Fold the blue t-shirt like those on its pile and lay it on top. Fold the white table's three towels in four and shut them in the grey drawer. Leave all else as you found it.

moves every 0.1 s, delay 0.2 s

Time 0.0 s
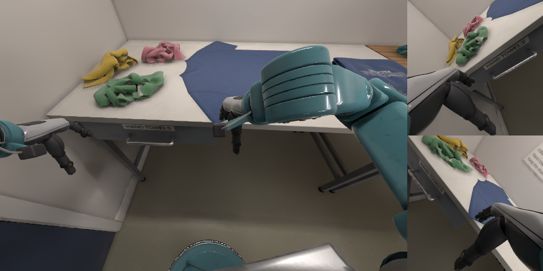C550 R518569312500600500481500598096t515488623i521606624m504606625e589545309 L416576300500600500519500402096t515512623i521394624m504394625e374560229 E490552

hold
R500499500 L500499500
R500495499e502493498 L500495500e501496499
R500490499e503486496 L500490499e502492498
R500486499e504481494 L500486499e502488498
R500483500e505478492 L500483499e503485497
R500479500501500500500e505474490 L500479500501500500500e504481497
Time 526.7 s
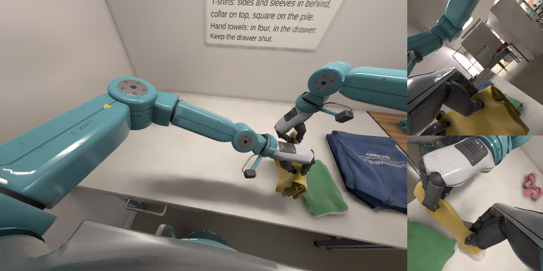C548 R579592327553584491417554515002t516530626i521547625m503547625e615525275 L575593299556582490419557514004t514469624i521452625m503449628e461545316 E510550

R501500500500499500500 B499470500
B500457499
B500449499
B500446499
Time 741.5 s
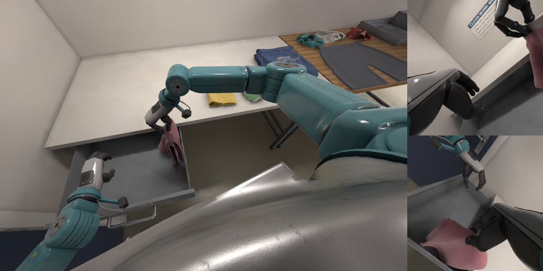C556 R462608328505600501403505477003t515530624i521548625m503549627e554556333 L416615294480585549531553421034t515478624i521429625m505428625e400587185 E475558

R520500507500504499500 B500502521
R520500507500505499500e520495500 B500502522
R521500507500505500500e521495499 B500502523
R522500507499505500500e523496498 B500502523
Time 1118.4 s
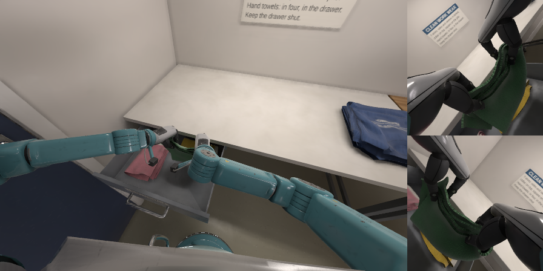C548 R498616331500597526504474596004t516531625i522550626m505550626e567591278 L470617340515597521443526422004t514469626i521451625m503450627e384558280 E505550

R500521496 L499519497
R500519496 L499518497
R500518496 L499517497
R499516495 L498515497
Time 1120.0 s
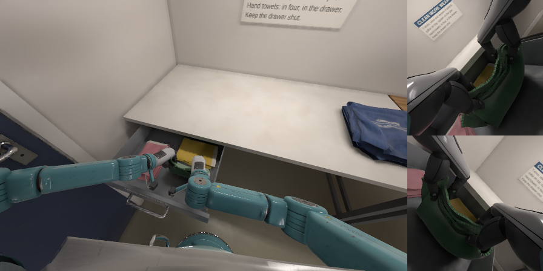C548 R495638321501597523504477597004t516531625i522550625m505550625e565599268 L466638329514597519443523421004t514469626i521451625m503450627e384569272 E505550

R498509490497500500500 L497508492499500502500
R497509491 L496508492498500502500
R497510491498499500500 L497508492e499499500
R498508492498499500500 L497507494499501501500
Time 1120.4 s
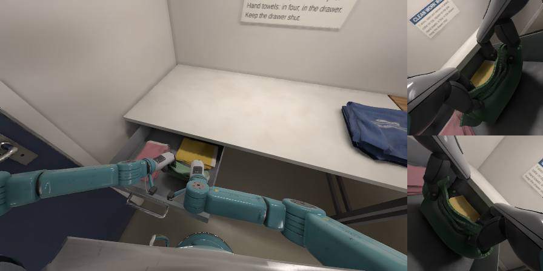C548 R493642316500598520504480598004t516531625i522550625m505550625e564600267 L465642325512598516443520420004t514469626i521451625m503450627e384570271 E505550

R499506494 L498505496499501501500
hold
hold
hold
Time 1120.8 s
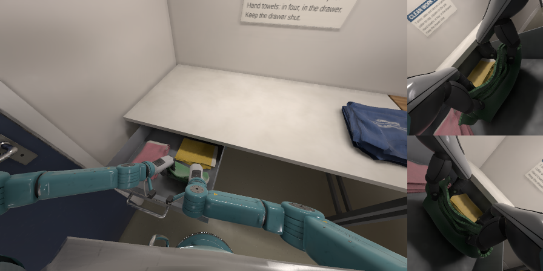C548 R492644314500598518503482598004t516531625i522550625m505550625e564601265 L464644322511598514442517420004t514469626i521451625m503450627e384570270 E505550

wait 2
R501503498499500500500 L499502499500500501500
R500504497 L499503497
R499506495498500499500 L498505496499500501500
R499508493498500499500 L498506495499500501500
R499508493498500500500 L498507495499500502500
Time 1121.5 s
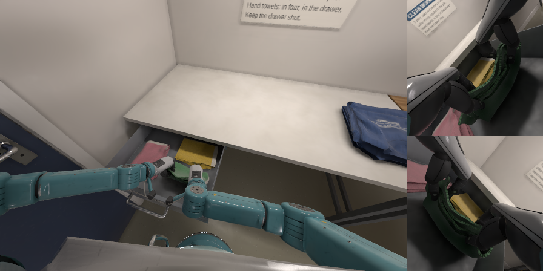C548 R492645313500599517503483598004t516531625i522550625m505550625e563601265 L463645322510599513442517420004t514469626i521451625m504450627e384570270 E505550

R499508494498500500500 L498508495498500502500
R499509495497501500500 L498508496
R499509495 L498508496499501501500
R499509495498500500500 L498508496499500502500
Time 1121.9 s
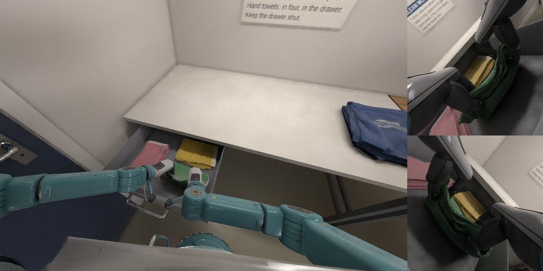C548 R491648310500599514503486599004t516531625i522550625m505550625e562602263 L463648319508599511442514419004t516470626i521451625m504450626e384571270 E505550

R499509495498499500500 L498509497498500502500
R499510496497500500500 L498509498498500502500
R500510496 L498509498
R500510497498500500500 L498509498499500501500
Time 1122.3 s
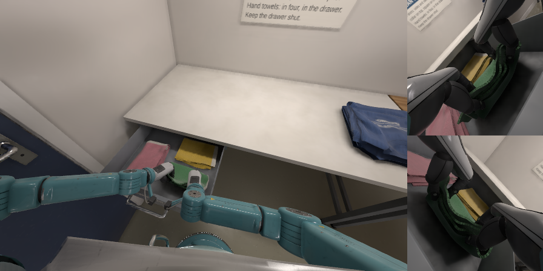C548 R490651309500599511503489599004t516531625i522549625m505550625e561602262 L462652317507599508442511419004t516470626i521451625m504450626e384572270 E505550

R500510497 L499509499499500502500
R501509498498500499500 L499508499
R501507498 L499507499499501501500
R501505499
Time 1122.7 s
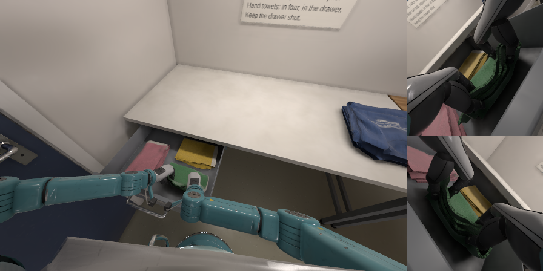C548 R490655308500600509504491600004t516531625i522549625m505550625e560603261 L461655316506600507442509419004t516470626i521451625m504450626e386573270 E505550

R502504499499500500500
Re502499503
hold
hold
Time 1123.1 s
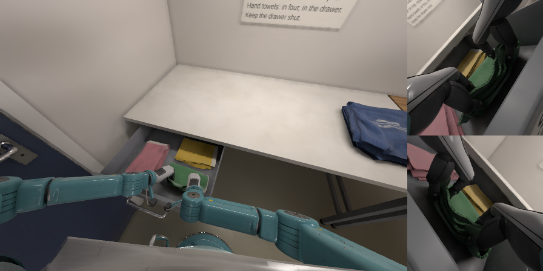C548 R489656307500600507504493600004t516531625i522549625m505550625e560603261 L461656316504600506441507419004t516470626i521451625m504451626e386574270 E505550

hold
Rt503536485i497480490m500492495 Lt504461483i497520490m501510494
Rt500510497i499505500m499514501 Lt501488496i500495501m500488501
Rt499478501i501536502m500536502 Lt499521500i500464502m500465501
Rt499466500i500541501m501540501 L500501501t499533499i501457501m501460501
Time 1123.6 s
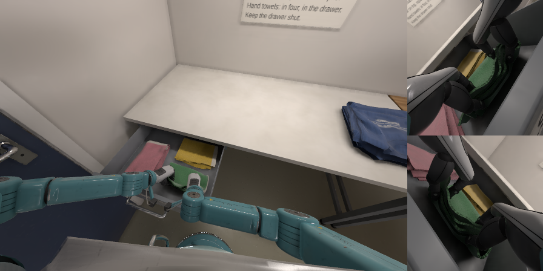C548 R489656307499600507504493600004t516531625i522549625m504550625e560603262 L461656316504600506441507419004t516470626i521451625m503451626e386574270 E505550

Rt500461498i499538498m501532499 L501500501500500500500t499539497i498462497m503460497
Rt500478498i499522497m500518498 Lt500522498i499478496m502478497
Rt500493498i499509498 Lt500507499i499492498m501491498
Rt500501500 Lt501499500
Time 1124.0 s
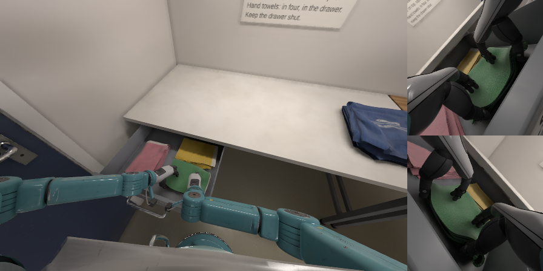C548 R490657307500600507504493600070t515503626i522588627m504589627e561603261 L461657316504600506441507419070t515496626i522411627m503412627e386574270 E505550

Ri500499500 Lt500498500m500502500
R499499500
hold
R500499500 L500499499
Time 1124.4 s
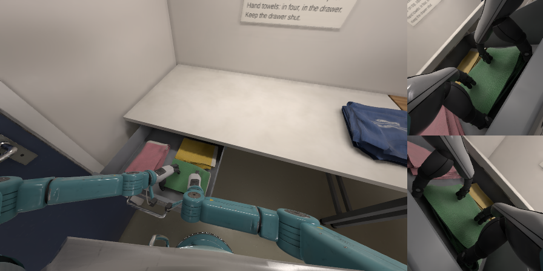C548 R490657307500600507504493600085t515497624i521597625m504596626e561603261 L461657316504600506441507419085t515503624i521403625m504403625e386574270 E505550

hold
hold
R500500500
R500499500 L500500500
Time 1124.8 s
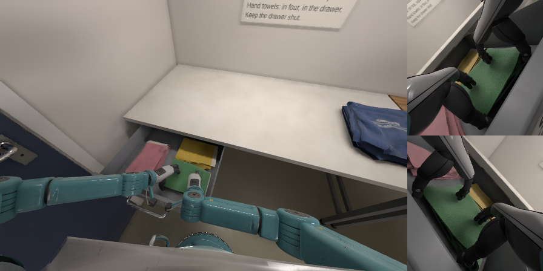C548 R490657307500600507504493600084t515497624i521596625m504596626e560603261 L461656316504600506441507419084t515503624i521403625m504404625e386574270 E505550

L500499500
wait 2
R500499500
L500499500
hold
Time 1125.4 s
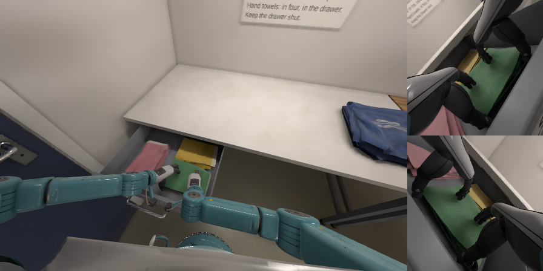C548 R490656307500600507504493600084t515497624i521596625m504596626e561603261 L461656316504600506441507419084t515503624i521403625m504404625e386574270 E505550

hold
hold
R500499500 L500499500
hold
hold
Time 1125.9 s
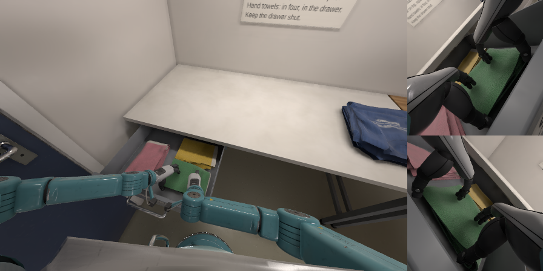C548 R490656307500600507504493600084t515497624i521596625m504596626e561603261 L461656316504600506441507419084t515503624i521403625m504404625e386574270 E505550

hold
R500499500
L500499500
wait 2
R500499499
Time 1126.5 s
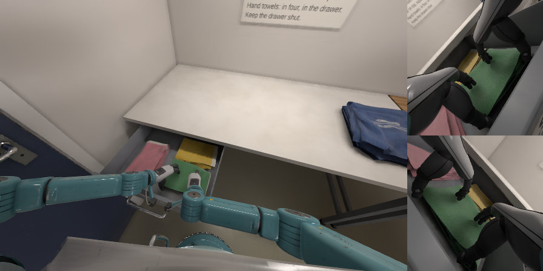C548 R490655307500600507504493600084t515497624i521596625m504596626e561603261 L461656316504600506441507419084t515503624i521403625m504404625e386573270 E505550

L500499500
hold
hold
hold
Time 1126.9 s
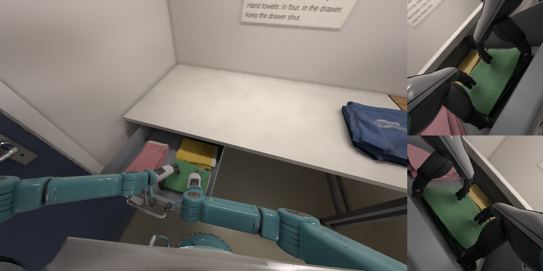C548 R490655307500600507504493600084t515497624i521596625m504596626e561603261 L461655316504600506441507419084t515503624i521403625m504404625e385573270 E505550

R500499500 L500499500
hold
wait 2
R499498499497500500500 L500498498497500502500
R498496497494500500500 L499495497495500504500
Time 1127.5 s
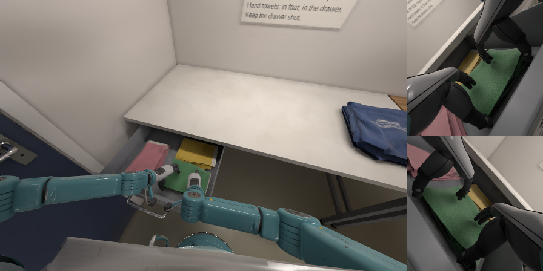C548 R490655306500600507504493600084t515497624i521596625m504596626e561603261 L461655316504600506441507419084t515503624i521403625m504404625e385573270 E505550

R498489497494500500500 L499489497495500503500
R499483498496500500500 L499484497497500502500
R499477499 L500477499
R500474499500500500500 L500473499
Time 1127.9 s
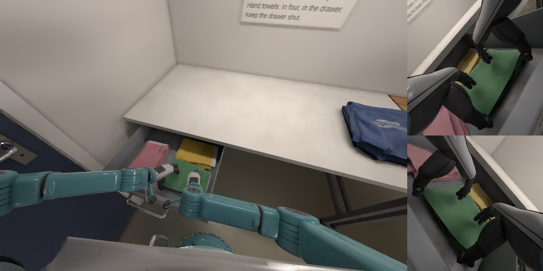C548 R489653305500600501504499600084t515497624i521596625m504597626e560602262 L461653314501600500441501419084t515503624i521403625m504404625e385571272 E505550

R500474499501500500500e501496507 L500474500501499499500e493486501
R501476500502501500500e500496507 L499478500502499499500
R503479501503502499500e500497505 L499481501503498498500
R505480500503502499500e502498503 L498482501504497497500
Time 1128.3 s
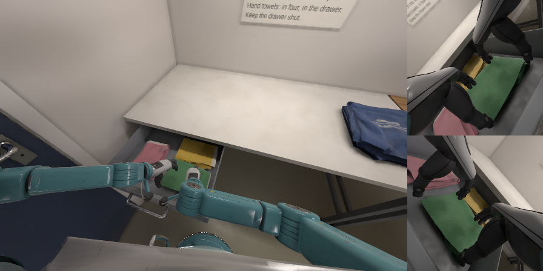C548 R489641305500600500504500600084t515497624i521596625m504597626e560601264 L461641314501600501442501419084t515503624i521403625m504404625e382565272 E505550

R508481500503502500500e505498503 L497483501504497497500
R512481502503502500500 L497484502504497498500
R515482503504503499500 L496485504504497498500
R517483503504503499500 L495486505505497497500
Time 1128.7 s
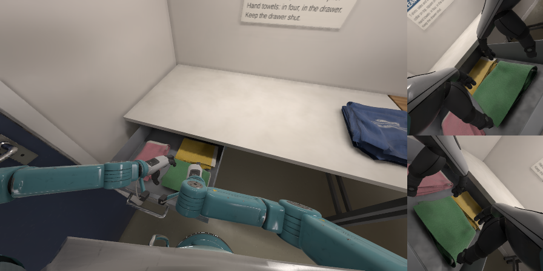C548 R492633305500600505507495600084t515497624i521596625m504597626e561600266 L460633315504600506445507417084t515503624i521403625m504404625e379562270 E505550

R520484502503502499500 L495487505505497497500
R522484503503502499500 L494488505504497497500
R525485504503503499500 L494489506504497497500
R526486504503503500500 L493490506504497497500
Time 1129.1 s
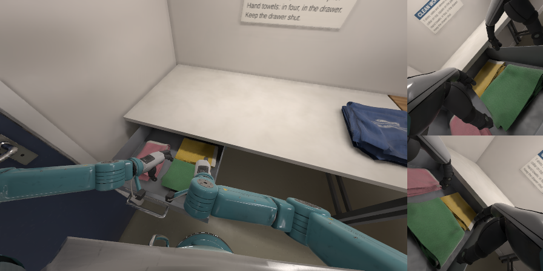C548 R500625307501599510510490599084t515497624i521596625m504597626e566599267 L458627317507599513450515415084t515503624i521403625m504404625e377560267 E505550

R528488505503502500500e524494502 L493491507504497498500
R529489505503502499500 L492493508504497498500
R525491504503502499500 L494496507504498498500
R518494503 L495498505503498498500
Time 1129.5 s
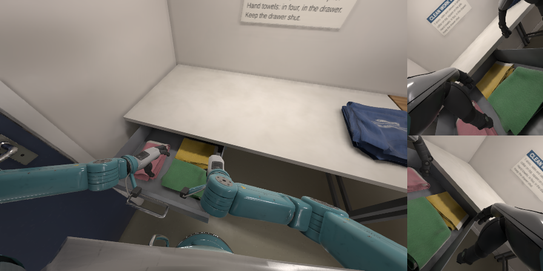C548 R512619309502599515514485598084t515497624i521596625m504597626e575598267 L455623320510598519454522414084t515503624i521403625m504404625e375557264 E505550

R510498502501501500500 L497499503
hold
hold
hold
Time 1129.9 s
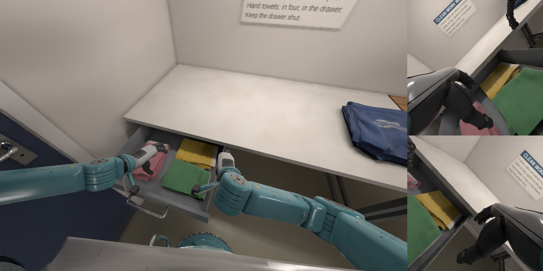C548 R518617310502598517515483597084t515497624i521596625m504597626e582596267 L453622322512597523457526414084t515503624i521403625m504404625e374556262 E505550

hold
L498499496502500499500t500496500i500503500m500504500
L496499491505499498500t500491500i500509500m500509500
L493499484508498496500t500487500i500513500m500513500
L491498480511497495500t500488500i500513500m500512500
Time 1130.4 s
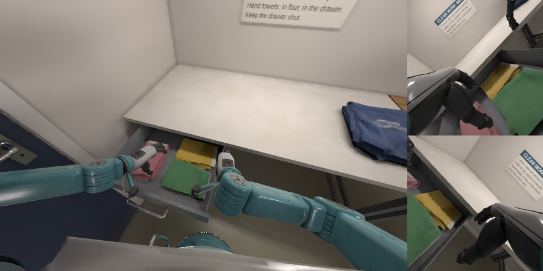C548 R518617310502598517516483597084t515497624i521596625m504597626e582596266 L453622321513596525457528414081t515501624i521405625m504406625e373556261 E505550

L489499478512497495500t500488500i500512500m500512500
L490500476511497495500t500489500i500511500m500511500
L491500475511497495500t500496500i500503500m500501500
L491500475512497495500t501485498i500510499m500504500
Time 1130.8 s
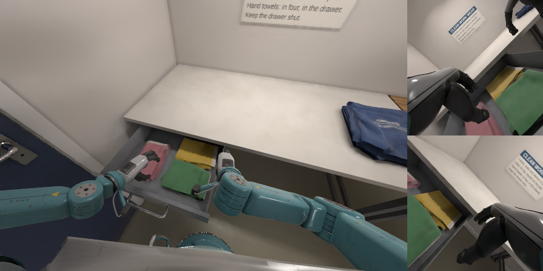C548 R518617310502598517516483597084t515497624i521596625m504597626e582596267 L449621314517591538462542417055t515488624i521419625m505419625e371555253 E505550

L490501473511498495500t500499500i500503500
L490502471509498496500t500496500i500504500m500503500
L489504469508497497500t501486497i500511498m500507499
L489505466508497497500t500502500i500499500m500501500
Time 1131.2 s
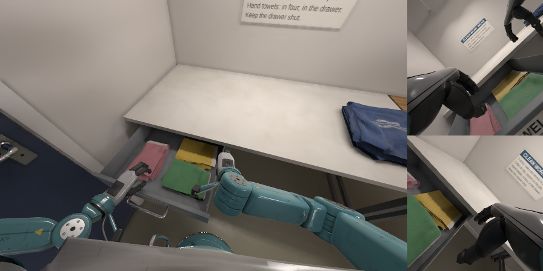C548 R518617310502598517516483597084t515497624i521596625m504597626e582596267 L445621302522581554470558425035t516477624i521428625m505426625e369554247 E505550

L488507465507498497500
L489509466507498498500
L490511469507498498500
L492512473506498497500e506518495
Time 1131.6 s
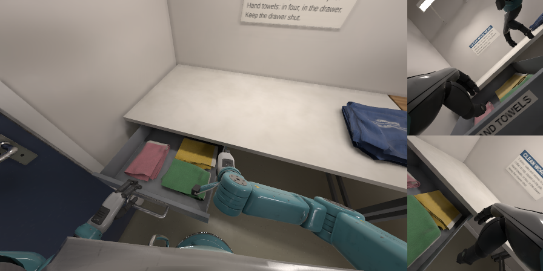C548 R518617310502598517516483597084t515497624i521596625m504597626e582596267 L440623288523574564475568431034t515477624i521429625m505428625e369555243 E505550

L494514479505498498500
L496516486504498499500
L497522489
L497528491501499500500
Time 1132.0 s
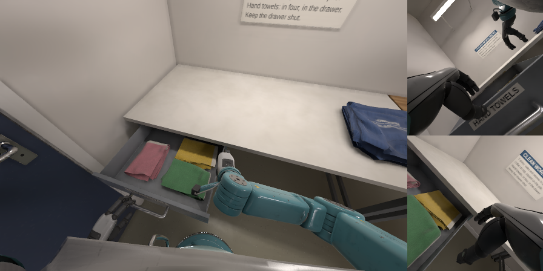C548 R518617310502598517516483597084t515497624i521596625m504597626e582596267 L437628278523567571479574436038t515480624i521427625m505427625e371562241 E505550

L498533493501500500500
L499535494501500500500
L500530496501499500500
L500523498
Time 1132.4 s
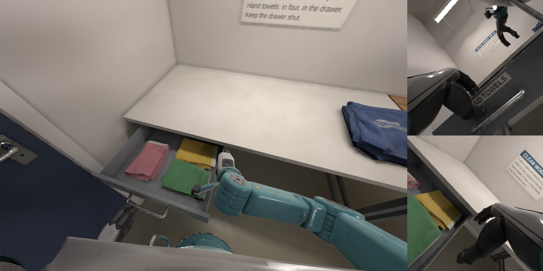C548 R518617310502598517516483597084t515497624i521596625m504597626e582596267 L436639274523565572480576438038t515480624i521427625m505427625e376572239 E505550

L500513500
hold
hold
hold
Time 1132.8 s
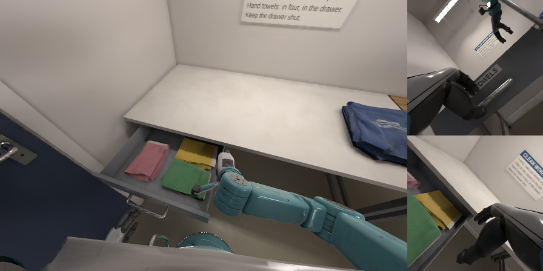C548 R518617310502598517516483597084t515497624i521596625m504597626e582596267 L436649273523564573481577439038t515480624i521427625m505427625e380579237 E505550

L501503503
L502506506
L503510510
L504512512
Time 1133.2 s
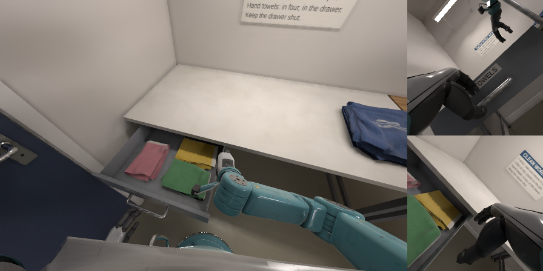C548 R518617310502598517516483597084t515497624i521596625m504597626e582596267 L436649274522564573481577439038t515480624i521427625m505427625e381580237 E505550

L504513513
L504513513
L504511511
L503508508
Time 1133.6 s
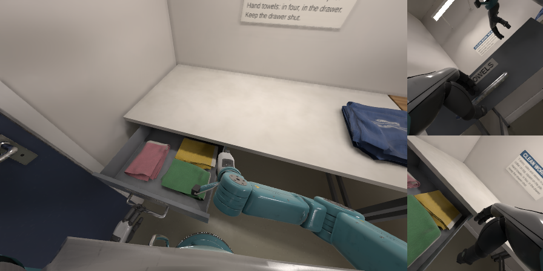C548 R518617310502598517516483597084t515497624i521596625m504597626e582596267 L438655279522564573481577439038t515480624i521427625m505427625e383583239 E505550

L501504504
hold
L500500500
hold
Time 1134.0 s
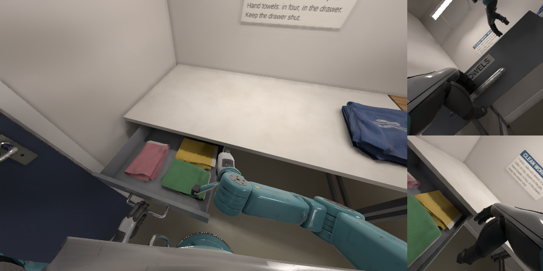C548 R518617310502598517516483597084t515497624i521596625m504597626e582596267 L439657282522564573481577439038t515480624i521427625m505427625e385585240 E505550

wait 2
Lt500498500i500502500m500502500
Lt500496500i500504500m500504500
hold
Lt500497500i500504500m500504500
Lt500497500i500504500m500504500
Li500504500m500504500
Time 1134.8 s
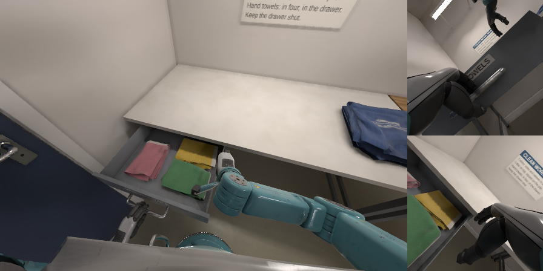C548 R518617310502598517516483597084t515497624i521596625m504597626e582596267 L439657282522564573481576438032t515477624i521430625m505430625e385585240 E505550

Lt500497500i500504500m500504500
Lt500497500i500499500m499499500
Lt500497500
Lt499497500
Lt499497500
Lt500497500
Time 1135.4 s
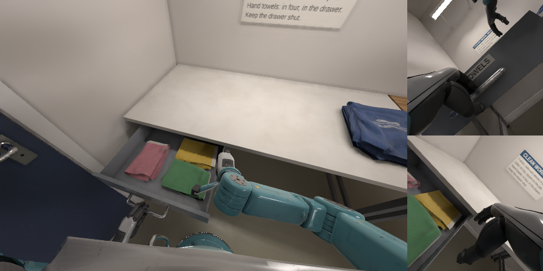C548 R518617310502598517516483597084t515497624i521596625m504597626e582596267 L439657282522564573481576438025t516472624i521433625m504433625e385585240 E505550

Lt500497500
Lt500497500
Lt500497500
hold
Lt500497500
hold
Lt500497500
hold
Lt500498500
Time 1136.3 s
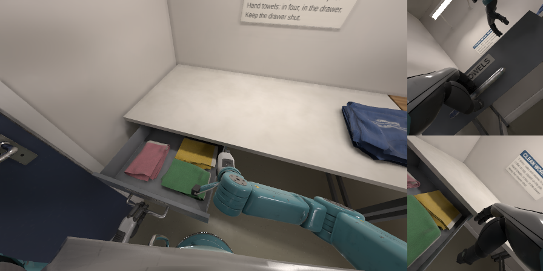C548 R518617310502598517516483597084t515497624i521596625m504597626e582596267 L439657282522564573481576438018t515465624i521432625m504432625e385585240 E505550

Lt500498500
Lt500498500
Lt500498500
Lt500498500
Lt499498500
Lt499498500
Lt500498500
Lt500497500
Lt500499500
Lt501493498i500506499m501503500
Lt500499500i500502500m500502500
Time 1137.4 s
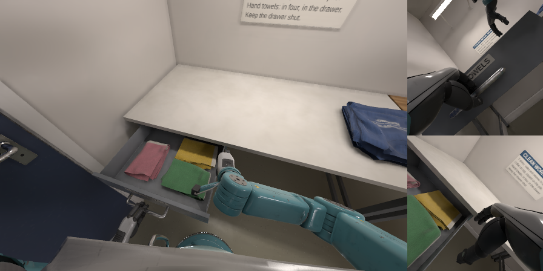C548 R518617310502598517516483597084t515497624i521596625m504597626e582596267 L439657282522564573481576438011t515458624i521432625m504432625e385585240 E505550

Lm500504500
Lt500502501m500501500
Lt501487495i500509498m500504499
Lt503474487i499518494m501509496
Lt504468481i499523491m501512495
hold
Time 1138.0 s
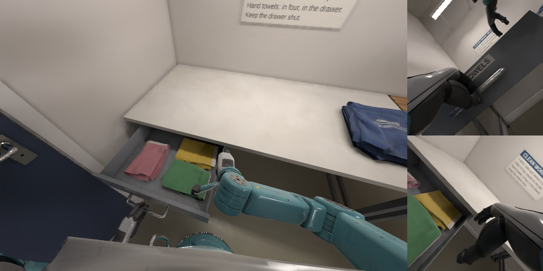C548 R518617310502598517516483597084t515497624i521596625m504597626e582596267 L439657282522564573481576438006t516456624i521435625m504434625e385585240 E505550

Lt504472483i500521491
R500499499
Lt504474485m500505498
Li498518493
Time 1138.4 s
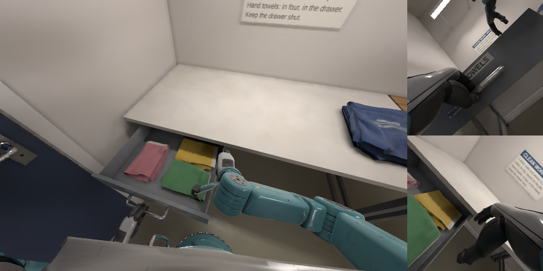C548 R518617310502598517516483597084t515497624i521596625m504597626e582596266 L439658282522565573481576438000t516450621i520440624m505441623e386586240 E505550

hold
hold
L501497503t504473484
L502497509
L504497516m500505498
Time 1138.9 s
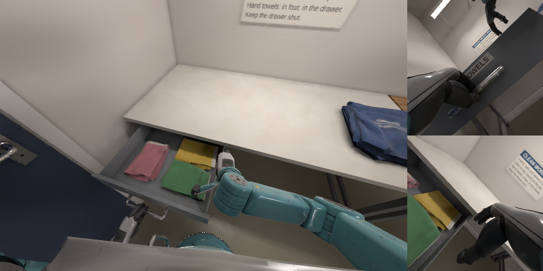C548 R518617310502598517516483597084t515497624i521596625m504597626e582596266 L439658282522565573481576438000t516450621i520440624m505442623e386586240 E505550

L506498523t505472484
L507498526e503501513
L508497526i500517493
L508497525i500517492
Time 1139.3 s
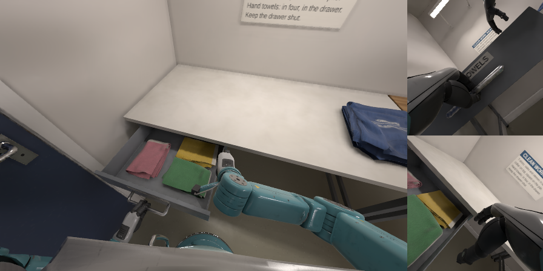C548 R518617310502598517516483597084t515497624i521596625m504597626e582596267 L440659288522565573481576438000t515450621i520442623m505444622e387586242 E505550

L507497525t505472484
L507496525m500504498
L507496526
L507496526i499517492
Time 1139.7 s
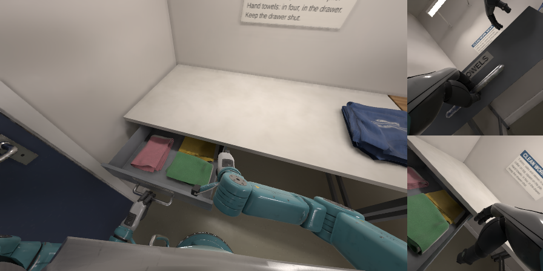C548 R518617310502598517516483597084t515497624i521596625m504597626e582596267 L443659297523565573481576438000t515449621i521442624m505444622e388587246 E505550

L507497526
L507497526
L507496526
L507496526
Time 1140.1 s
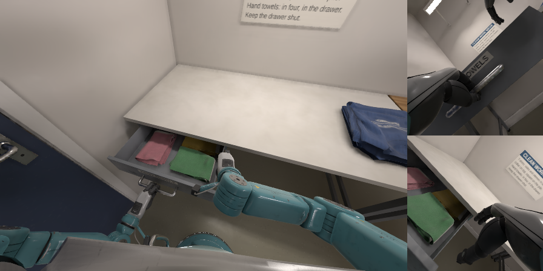C548 R518617310502598517516483597084t515497624i521596625m504597626e582596267 L446659307523565573481576438000t515449622i521442624m504444622e390588250 E505550

L507496526t505472483
L507496526
L507496526
L507496526
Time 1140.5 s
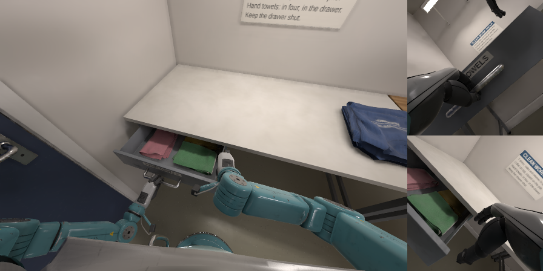C548 R518617310502598517516483597084t515497624i521596625m504597626e582596267 L449659315523565573481576438000t515449622i521442624m504444622e392590253 E505550

L507496526
L507496526
L507496526e508501515
L507496526
